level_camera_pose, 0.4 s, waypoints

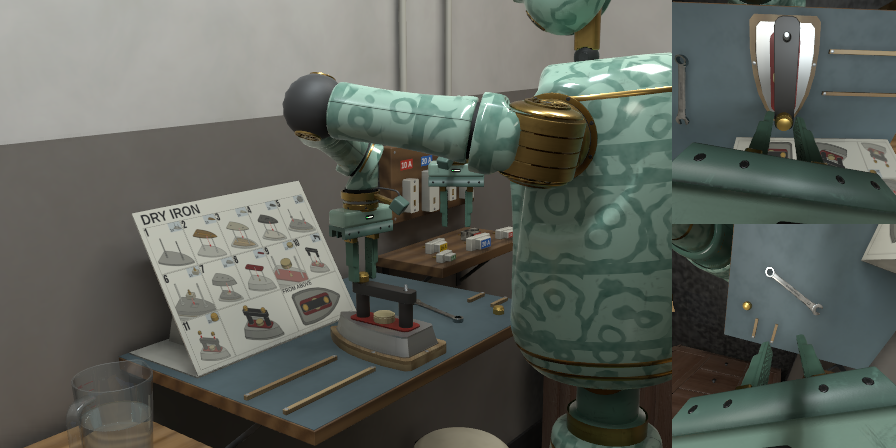R 238 343 1636, 0 100 -1, -98 0 19, 35. L 37 390 1417, 0 100 -1, -79 0 -61, 28. Base. Camera 525, -1 21 98, 100 3 0
R560586659500600499402500519035 L509597604500600499421500439028 B500500500

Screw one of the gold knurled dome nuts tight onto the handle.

L509597604501600499502499400028
